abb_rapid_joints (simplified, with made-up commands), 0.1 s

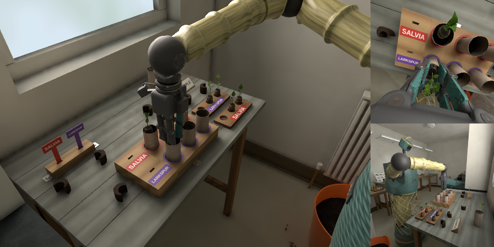R joints 103 28 81 112 99 83 -100, 632 34 979, 0 0 -100, 6 -100 0, 21. Torso joints 614. Camera 258 434 1451, 49 -61 -62, -78 -62 0
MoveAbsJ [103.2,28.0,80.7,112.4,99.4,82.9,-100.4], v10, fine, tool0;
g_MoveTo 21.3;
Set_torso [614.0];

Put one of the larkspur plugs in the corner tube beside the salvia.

MoveAbsJ [103.0,28.0,80.5,112.4,99.2,82.7,-100.3], v30, fine, tool0;
g_MoveTo 40.4;
